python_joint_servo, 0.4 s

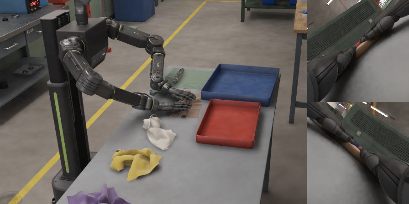R joints 77 51 -116 99 -30 -32 123, 599 -177 793, 49 22 -84, 81 26 53, 25, tips 43 88 62, 22 122 80, 3 129 86, -15 121 82, -34 105 70. L joints 71 15 -107 85 -9 -51 106, 600 -72 793, 49 -23 -84, -80 27 -53, 24, tips 45 -88 63, 23 -120 81, 4 -129 86, -15 -122 82, -34 -103 72. Torso joints 657. Base. Camera 1103 -1980 1757, -30 86 -43, 95 30 -5
right.servo_j([1.349, 0.884, -2.019, 1.721, -0.522, -0.564, 2.150])
right.gripper.move(0.025)
right.move_thumb(0.043, 0.088, 0.062)
right.move_index(0.022, 0.122, 0.080)
right.move_middle(0.003, 0.129, 0.086)
right.move_ring(-0.015, 0.121, 0.082)
right.move_little(-0.034, 0.105, 0.070)
left.servo_j([1.235, 0.256, -1.865, 1.492, -0.159, -0.897, 1.847])
left.gripper.move(0.024)
left.move_thumb(0.045, -0.088, 0.063)
left.move_index(0.023, -0.120, 0.081)
left.move_middle(0.004, -0.129, 0.086)
left.move_ring(-0.015, -0.122, 0.082)
left.move_little(-0.034, -0.103, 0.072)
torso.move(0.657)
base.move(0.000, 0.000, 0.000)

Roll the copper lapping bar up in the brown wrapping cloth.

right.servo_j([1.344, 0.853, -2.000, 1.650, -0.518, -0.522, 2.161])
right.move_thumb(0.041, 0.088, 0.064)
right.move_middle(0.003, 0.129, 0.085)
right.move_ring(-0.015, 0.121, 0.081)
right.move_little(-0.034, 0.104, 0.071)
left.servo_j([1.236, 0.230, -1.853, 1.407, -0.143, -0.839, 1.839])
left.gripper.move(0.025)
left.move_thumb(0.042, -0.087, 0.063)
left.move_index(0.022, -0.120, 0.082)
left.move_middle(0.004, -0.128, 0.086)
left.move_ring(-0.014, -0.122, 0.082)
left.move_little(-0.034, -0.102, 0.072)
